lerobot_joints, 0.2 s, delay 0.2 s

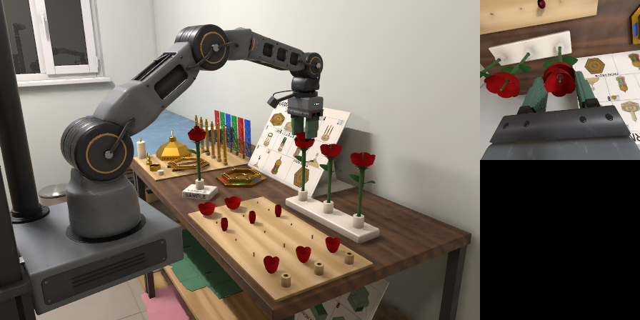R joints 0 47 58 0 75 7, 650 -1 235, 1 0 -100, 12 99 0, 49. Torso joints 586. Base. Camera -167 -760 476, 58 76 -28, 79 -61 -2
{"j1.pos": 0.1, "j2.pos": 47.5, "j3.pos": 57.6, "j4.pos": 0.1, "j5.pos": 74.6, "j6.pos": 6.6, "grip.pos": 52, "t1.pos": 586.0, "forward.pos": 0.0, "left.pos": 0.0, "turn_left.pos": 0.0}

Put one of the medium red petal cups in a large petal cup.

{"j1.pos": 0.1, "j2.pos": 47.8, "j3.pos": 58.4, "j4.pos": 0.1, "j5.pos": 73.4, "j6.pos": 6.6, "grip.pos": 47, "t1.pos": 586.0, "forward.pos": 0.0, "left.pos": 0.0, "turn_left.pos": 0.0}
